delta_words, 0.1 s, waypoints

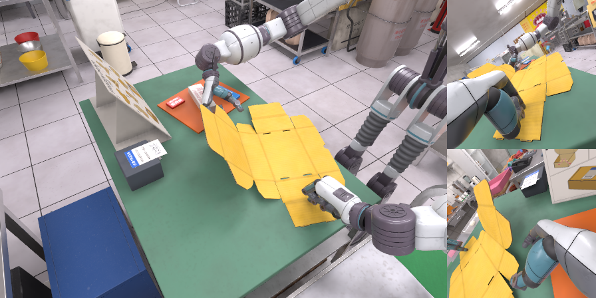R 16 687 818, 72 49 -49, -68 37 -63, 50, tips 21 10 153, 21 105 154, 9 55 93. L 255 714 463, -23 92 32, 53 39 -75, 0, tips 30 -54 100, 25 -67 156, 9 -54 93. Base. Camera 731, -1 72 69, 100 1 0

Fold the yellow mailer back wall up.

R left 1 up 5 away 22 tipaway 1 cw 9 tipright 4 open 1t502500500i501500500m500499501 L right 2 down 22 near 5 tipnear 2 tipright 1t500500500i504522491m500500501 B500500500
